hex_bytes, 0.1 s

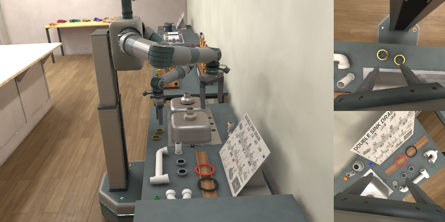R 211 626 1443, 0 100 0, -77 0 -64, 119. L -85 866 1745, -1 100 1, -21 -1 98, 75. Base. Camera 984, -2 42 91, 100 4 0

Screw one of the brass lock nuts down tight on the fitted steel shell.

80080080080080080011B8747AC8C88067FF79D69A800800800
